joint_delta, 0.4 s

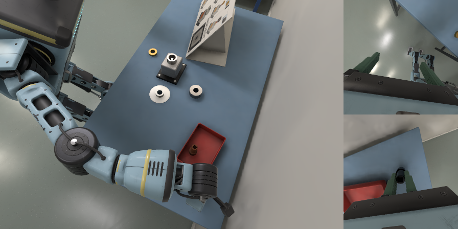R joints 126 51 -102 46 95 -79 24, 635 -561 897, 13 -7 -99, -48 -88 0, 22. L joints 51 114 8 129 126 -97 39, 301 384 1082, 0 0 -100, 0 -100 0, 110. Torso joints 364. Base. Camera 526 -622 1616, 0 44 -90, 100 3 2

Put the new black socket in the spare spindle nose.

R531500509506490463505492 L503499498500499499500500
